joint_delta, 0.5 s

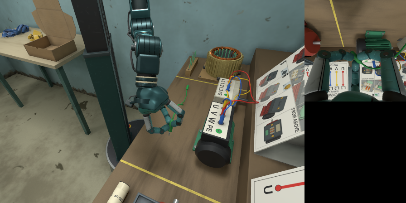R joints 92 13 93 -10 -74 -111, 111 -468 944, 45 -25 -86, 82 50 28, 11, tips 0 -13 134, 13 7 135, -13 7 135. Torso joints 813. Base. Camera 14 -813 1355, 9 75 -65, 99 -16 -5

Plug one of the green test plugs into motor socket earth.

R426719179617325640489t500500501i490497493m509498494
